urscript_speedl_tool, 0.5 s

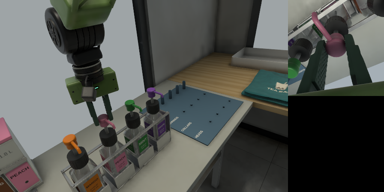R -146 274 370, 0 100 0, -89 0 -46, 28. Base. Camera 500, -6 49 87, 99 13 0

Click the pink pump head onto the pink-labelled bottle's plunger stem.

speedl(in_tool([0.001, -0.001, -0.008, 0.00, 0.00, 0.00]), a=5)
rq_move(207)
set_base([0.000, 0.000, 0.000])
